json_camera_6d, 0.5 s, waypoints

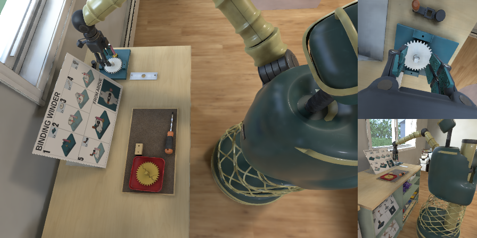R -365 -308 1049, 8 37 93, 6 -93 36, 55. Base. Camera 1668, -8 -37 -93
{"arm": {"position": [-0.365, -0.308, 1.049], "rotation": [-0.995, -0.027, 0.093, 0.059, -0.929, 0.365], "gripper": 0.055}, "base": [0.000, 0.000, 0.000]}

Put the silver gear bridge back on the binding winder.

{"arm": {"position": [-0.288, -0.292, 1.016], "rotation": [-0.995, -0.030, 0.096, 0.063, -0.930, 0.361], "gripper": 0.056}, "base": [0.000, 0.000, 0.000]}
